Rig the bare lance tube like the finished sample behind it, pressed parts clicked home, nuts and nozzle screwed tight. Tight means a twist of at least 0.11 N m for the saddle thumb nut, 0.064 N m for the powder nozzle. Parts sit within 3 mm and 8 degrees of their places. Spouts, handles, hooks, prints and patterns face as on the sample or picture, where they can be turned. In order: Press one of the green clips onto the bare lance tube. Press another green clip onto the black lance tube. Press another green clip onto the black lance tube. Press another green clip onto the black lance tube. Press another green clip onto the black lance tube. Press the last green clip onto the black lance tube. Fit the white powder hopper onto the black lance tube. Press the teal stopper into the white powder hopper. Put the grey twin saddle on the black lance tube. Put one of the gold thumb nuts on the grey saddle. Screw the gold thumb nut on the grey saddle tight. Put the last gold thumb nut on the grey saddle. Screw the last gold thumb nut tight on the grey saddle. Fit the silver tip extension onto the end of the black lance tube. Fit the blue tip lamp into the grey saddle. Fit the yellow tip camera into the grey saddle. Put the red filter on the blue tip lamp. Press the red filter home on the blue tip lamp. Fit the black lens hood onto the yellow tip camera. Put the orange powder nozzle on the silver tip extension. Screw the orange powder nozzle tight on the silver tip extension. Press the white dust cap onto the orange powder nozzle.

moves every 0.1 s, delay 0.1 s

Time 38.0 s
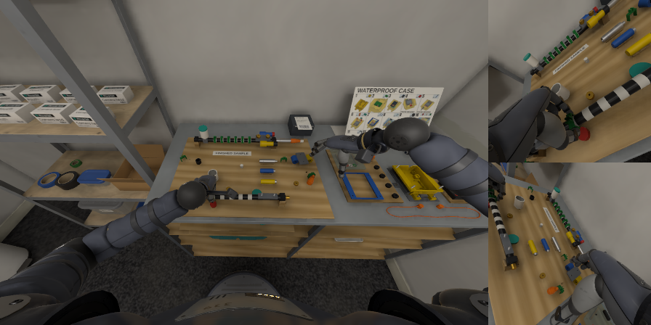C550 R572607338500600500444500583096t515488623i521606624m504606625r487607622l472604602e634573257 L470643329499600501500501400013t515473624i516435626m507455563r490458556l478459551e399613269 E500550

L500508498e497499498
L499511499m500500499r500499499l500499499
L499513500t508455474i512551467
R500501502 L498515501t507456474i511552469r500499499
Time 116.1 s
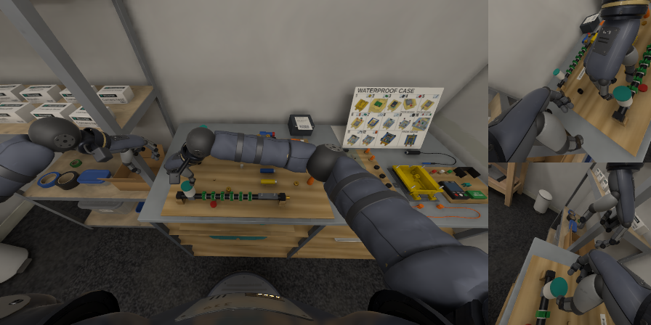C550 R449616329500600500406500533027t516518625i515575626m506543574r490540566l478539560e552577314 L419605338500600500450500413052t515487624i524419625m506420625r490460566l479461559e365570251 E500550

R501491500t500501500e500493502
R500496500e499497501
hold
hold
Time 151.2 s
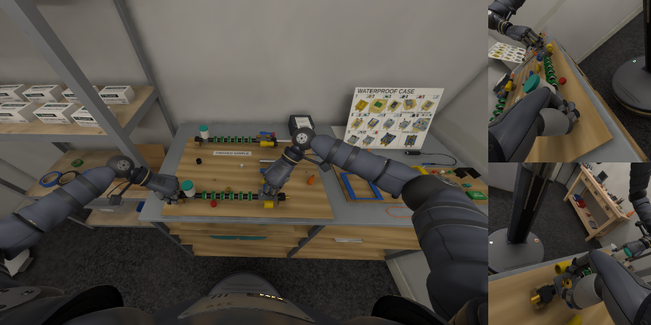C550 R530636328499600500422499438013t515532624i524560625m506560625r490543556l478542551e605582295 L431648327502600502400502503000t535435602i520458564m505460564r490463559l478463555e373587261 E502550

hold
hold
R499501502500509500500
R499501502500520500500
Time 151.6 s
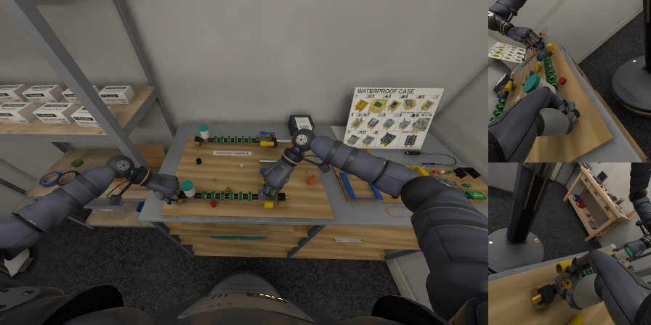C550 R530636328499600500421499439013t515532624i524560625m506559624r490543556l478542551e605583294 L431648327502600502400502503000t535435602i520458564m505460564r490463559l478463555e373587261 E502550

R500501502500534500500t500509498m500497499
R500502502500545500500e528496474
R500501502500549500500
R500501502500547501500i499496499
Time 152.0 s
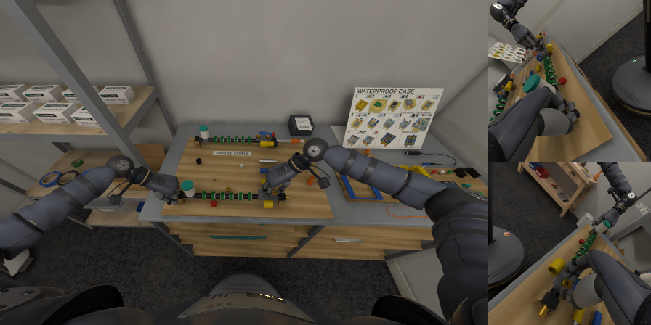C550 R530637328500600500401500489013t515532624i524559625m506559625r490543556l478542551e613582287 L431648327502600502400502503000t535435602i520458564m505460564r490463559l478463555e373587261 E502550

R499502502500546501500m500497499e513514474
R499501502499546501500e502534471
R499501502499548501500e491545472
R499502502500551500500e483543480
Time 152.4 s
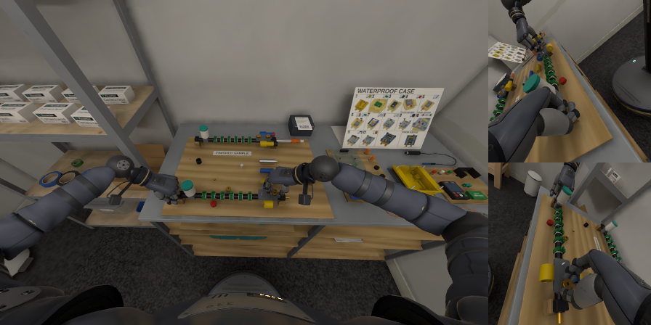C550 R530636328499600501422499562013t514532624i523559625m506560625r490543556l478542551e618593272 L431648327502600502400502503000t535435602i520458564m505460564r490463559l478463555e373587261 E502550

R500501502500553499500t503508498i500497499m500497499
R500501503500553500500t503507498
R500501503500554500500t503506498
R499501503499554500500i499498499m500498499l500500501
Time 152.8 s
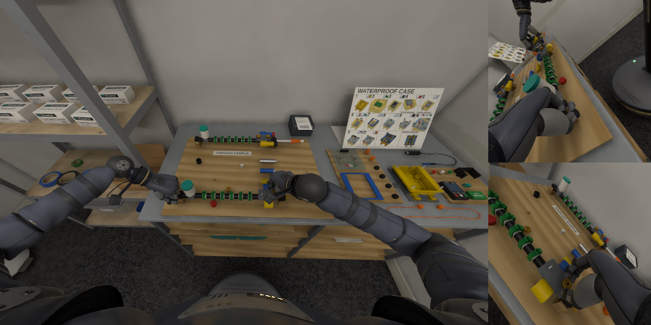C550 R530636328499600502479498598013t515531624i524559625m506560625r490543556l478542551e610605270 L431648327502600502400502503000t535435602i520458564m505460564r490463559l478463555e373587261 E502550

R499501502499548499500t502507498i499497499m500498499r500500501
R499501502499535499500t502509498m500497499
R499501501499521499500i499496499r500501500
R500501501499510499500t502510497m500496498l500500499
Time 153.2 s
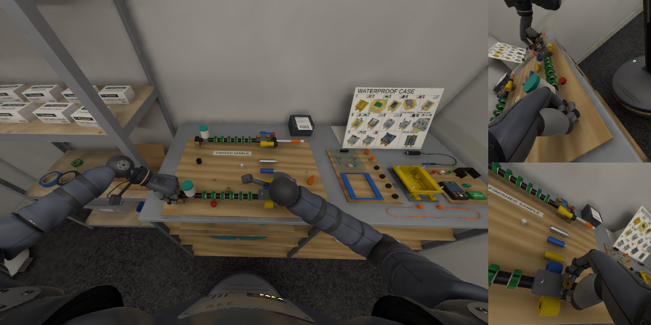C550 R530636328499600502541498591013t515532624i524560625m506560625r490543557l478542552e589618273 L431648327502600502400502503000t535435602i520458564m505460564r490463559l478463555e373587261 E502550

Rt502509498 Lm501498503
R499501502i499495499
hold
R499501502499498499500t501505499i499497499m500498499
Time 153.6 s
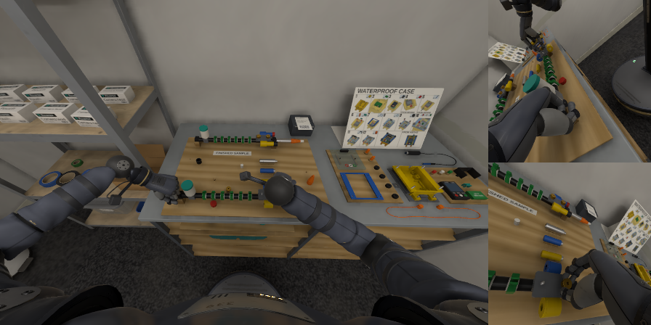C550 R530636328500600502544498590013t515532624i524560625m507560625r490544556l478542551e587618273 L431648327502600502400502503000t535435602i520458564m506459564r490463559l478463555e373587261 E502550

R499501502499496500500t500501500i500500499m500499500
R500501502499489500500t500499500i500502500m500501500
R499501502499478500500t500497500i500503500m500503500e525488497 Lm499499503
R499500502499466500500t500496500i500504500m500504500
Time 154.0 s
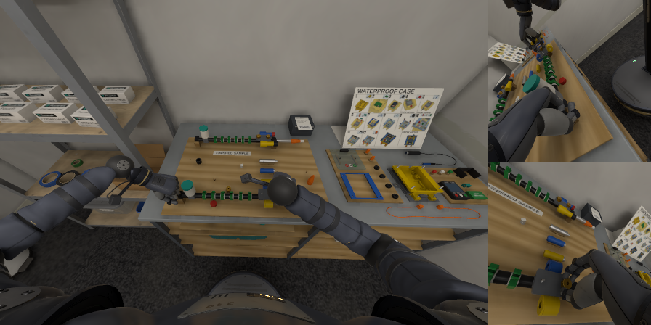C550 R530636328500600501532499595016t515531624i524561625m506561625r490544556l478542551e590617273 L431648327502600502400502503000t535435602i520458564m506459564r490463559l478463555e373587261 E502550

R499501502499456500500
R500501501500449500500t500499500i500503500m500503500l500500501
R500501501500447500500r500499502
R501500502499447500500r500497504l501498505
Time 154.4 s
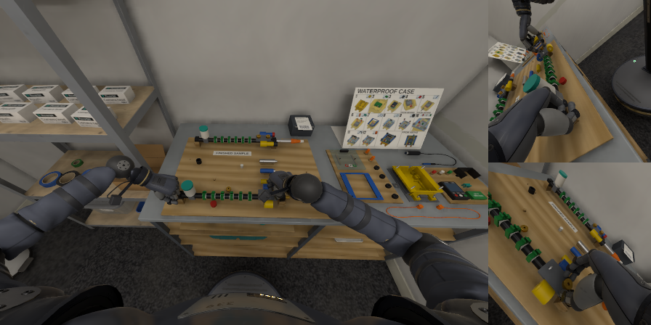C550 R530637327501600500466500594023t515528624i524565625m507565625r490544556l478542551e607607270 L431648327502600502400502503000t535435602i520458564m505460564r490463559l478463555e373587261 E502550

R500500503499448501500t500499500i500501500r500497507l501497505e525463509
R500500503500450501500r500499504l501498505e518458519
R500501502500452501500r500500504l500500503e510456526
R501501503499453501500r500500502l500500503
